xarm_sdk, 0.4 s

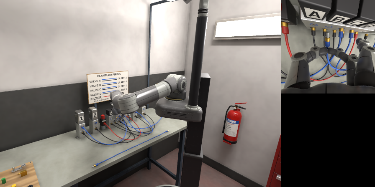R 537 -113 103, 9 -39 -91, -49 -82 30, 0, tips 0 -13 160, 30 95 177, 0 7 163, -30 94 177. Base. Camera -36 1106 720, 29 -92 -27, -95 -30 2
arm.set_servo_cartesian([537.5, -113.5, 102.9, 161.8, -15.7, -26.1])
arm.set_gripper_position(0)
arm.move_thumb(0.0, -12.9, 159.9)
arm.move_index(30.3, 94.7, 176.5)
arm.move_middle(0.0, 7.4, 162.9)
arm.move_ring(-30.3, 94.2, 176.5)
base.move(0.0, 0.0, 0.0)

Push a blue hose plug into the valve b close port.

arm.set_servo_cartesian([541.3, -116.6, 103.3, 162.3, -8.1, -30.0])
arm.move_thumb(0.0, 0.5, 151.5)
arm.move_index(30.3, 94.6, 176.6)
arm.move_middle(0.0, -13.1, 148.3)
arm.move_ring(-30.3, 94.1, 176.6)
